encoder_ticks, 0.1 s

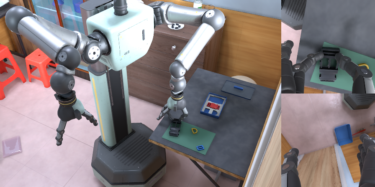R joints 9 136 -11 110 -73 43 18, 360 -526 1136, 0 0 -100, 0 100 0, 126, tips 0 -75 145, 23 74 147, 0 74 147, -23 74 147. L joints 105 6 -122 110 -57 5 42, 414 1 834, 0 0 -100, 86 51 0, 24, tips 0 25 146, 23 -79 145, 0 -17 148, -23 -87 141. Torso joints 705. Base. Camera 1080 -859 1972, -55 51 -66, 71 71 -4
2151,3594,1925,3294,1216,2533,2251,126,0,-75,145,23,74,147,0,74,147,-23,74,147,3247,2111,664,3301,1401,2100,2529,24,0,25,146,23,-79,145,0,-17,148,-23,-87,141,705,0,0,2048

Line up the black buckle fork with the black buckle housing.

2150,3594,1925,3293,1217,2533,2250,126,0,-75,145,23,74,147,0,74,147,-23,74,147,3243,2098,667,3282,1399,2107,2526,9,0,9,141,23,-80,145,0,4,139,-23,-87,141,705,0,0,2048
